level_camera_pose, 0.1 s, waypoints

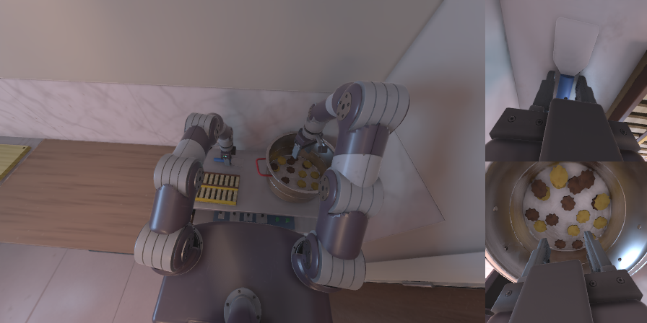R 261 618 455, 0 100 0, 90 0 43, 58. L -81 802 537, 0 100 1, -12 1 -99, 36. Base. Camera 1616, 0 84 55, 100 0 0
R565655364500600500590500543058 L480701384500600501488501401036 B500500500

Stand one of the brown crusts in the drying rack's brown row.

R565675368500600500590500543059 L480701384501600501489501401036 B501501500
